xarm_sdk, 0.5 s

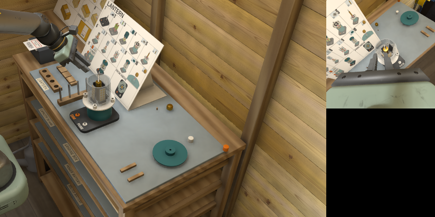R 457 105 236, 59 -30 -75, -58 -81 -13, 18. Camera -62 -975 1100, 48 58 -66, 81 -58 8
arm.set_servo_cartesian([456.8, 105.3, 236.1, -170.5, -40.3, -41.9])
arm.set_gripper_position(143)

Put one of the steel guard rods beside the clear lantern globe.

arm.set_servo_cartesian([477.8, 150.2, 233.2, -165.0, -17.7, -69.5])
